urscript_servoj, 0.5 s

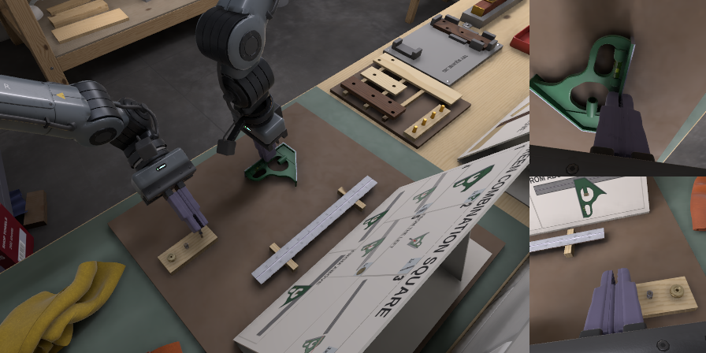R joints 89 29 -135 117 -14 -78 -39, 511 -129 63, 87 -1 -50, -1 -100 0, 4. L joints 99 4 -127 91 -66 8 -94, 456 83 36, -1 21 -98, -100 -2 0, 2. Torso joints 621. Base. Camera 850 -277 622, -47 42 -78, 68 73 -1
servoj([1.5517, 0.5031, -2.3495, 2.0470, -0.2365, -1.3547, -0.6733]) # right
rq_move(244) # right
servoj([1.7254, 0.0764, -2.2095, 1.5881, -1.1566, 0.1339, -1.6433]) # left
rq_move(249) # left
set_torso([0.621])
set_base([0.000, 0.000, 0.0000])

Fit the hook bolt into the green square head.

servoj([1.4246, 0.6328, -2.1056, 2.0708, -0.3628, -1.3272, -0.7508]) # right
rq_move(254) # right
servoj([1.7478, 0.0908, -2.1683, 1.5770, -1.2038, 0.1833, -1.5526]) # left
rq_move(255) # left
